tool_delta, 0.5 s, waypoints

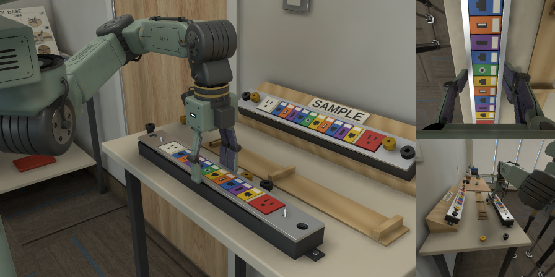R 0 389 745, 0 100 1, 80 0 60, 65. Base. Camera 438, -1 40 92, 100 2 0

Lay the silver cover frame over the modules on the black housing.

R499500503500500500490 B500500500
